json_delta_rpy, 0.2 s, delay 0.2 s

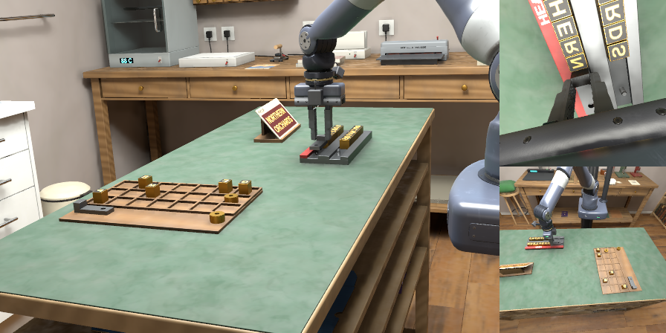R 532 -276 912, -1 0 -100, -100 -9 1, 23. Base. Camera 13 1096 1243, 45 -86 -26, -89 -45 -6

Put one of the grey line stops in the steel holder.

{"arm": {"position": {"x": 0.7, "y": 0.8, "z": -4.9}, "grip": 0.00}}
